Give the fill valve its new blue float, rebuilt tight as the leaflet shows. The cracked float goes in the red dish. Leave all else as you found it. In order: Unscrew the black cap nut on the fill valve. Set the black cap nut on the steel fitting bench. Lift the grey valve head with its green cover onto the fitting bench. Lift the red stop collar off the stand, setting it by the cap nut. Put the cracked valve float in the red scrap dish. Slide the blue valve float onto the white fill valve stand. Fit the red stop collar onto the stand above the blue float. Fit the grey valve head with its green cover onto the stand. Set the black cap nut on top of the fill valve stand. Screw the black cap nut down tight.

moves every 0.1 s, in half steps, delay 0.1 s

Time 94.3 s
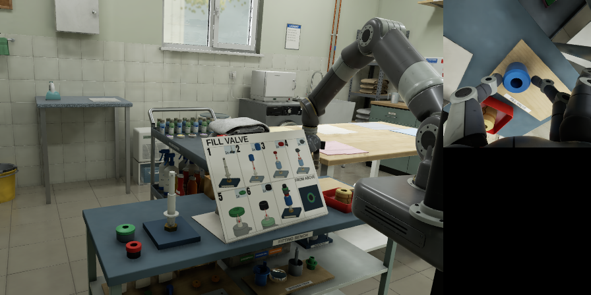C514 R590605586500600500539500592056t500459676i530623658m500539678r470625657e613477510

Rt500505500m500494500
Rt500505500m500494500
Rt500502499i500501499m500496499
Rt500506498i500498501m500490497r500495504
Rt500509498i500494505m500485496r500493506
Rt500510498i500492507m500485496r500493506
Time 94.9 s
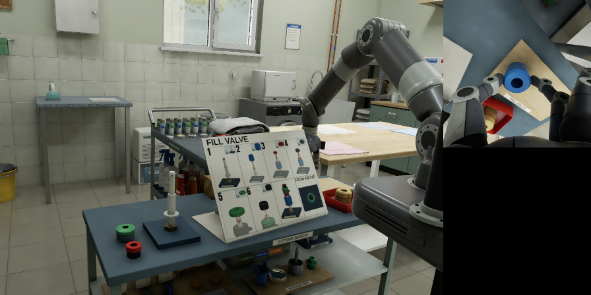C514 R590605586500600500539500592050t500462676i530620661m500535678r470622659e613477510

R500496500t500511498i500493505m500485496r500492506
R500484500i500494504r500492506
R501466497i500495503r500492506
R505440494500504500500i500493504m500484496r500492505
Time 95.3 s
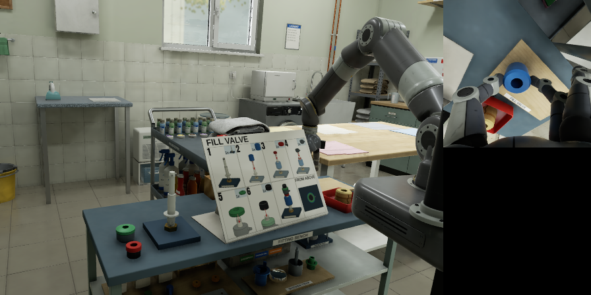C514 R590603586500600500539500592049t500462676i530611668m500535678r470613666e613475509

R506418494500506500500i500492505r500492505
R505404496i500492504r500492505
R501398497i500493503r500492505
R497394497498498501500r500493504
